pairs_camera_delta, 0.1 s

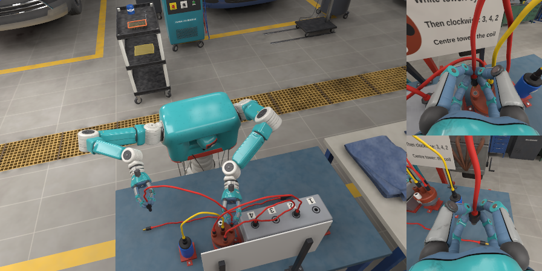R -223 271 1102, 38 85 -35, -72 51 47, 14, tips 0 -8 119, 10 0 120, 0 20 123, -19 0 122. L 112 335 1073, -4 87 -49, -78 -34 -53, 11, tips 0 9 120, 10 0 120, 0 -15 122, -15 0 122. Base. Camera 1213, -6 -69 -72

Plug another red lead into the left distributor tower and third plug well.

R: grip=-14 thumb thumb_x=+0 thumb_y=+23 thumb_z=-18 index index_x=-33 index_y=+0 index_z=-30 middle middle_x=+0 middle_y=-45 middle_z=-39 ring ring_x=+43 ring_y=+0 ring_z=-37 | L: position x=+1 y=+6 z=+11 grip=-11 thumb thumb_x=+0 thumb_y=-25 thumb_z=-20 index index_x=-35 index_y=+0 index_z=-33 middle middle_x=+0 middle_y=+41 middle_z=-37 ring ring_x=+40 ring_y=+0 ring_z=-35 | base forward=+0 left=+0 turn_left=+0.0
